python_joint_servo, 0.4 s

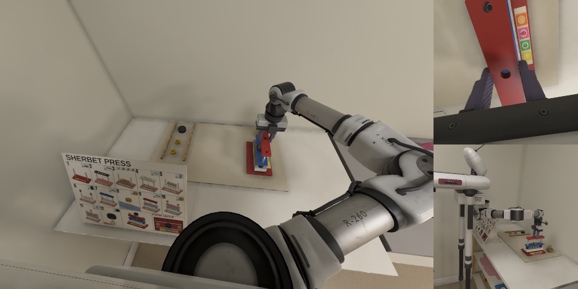R joints 69 102 -95 103 -79 83 33, 721 -149 961, 0 0 -100, 1 -100 0, 36. Torso joints 672. Base. Head 7 50. Camera 247 9 1460, 64 8 -77, 12 -99 0
arm.servo_j([1.199, 1.778, -1.654, 1.797, -1.386, 1.441, 0.569])
arm.gripper.move(0.036)
torso.move(0.672)
base.move(0.000, 0.000, 0.000)
head.move(0.122, 0.871)

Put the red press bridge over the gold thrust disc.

arm.servo_j([1.199, 1.768, -1.667, 1.802, -1.399, 1.430, 0.572])
arm.gripper.move(0.026)
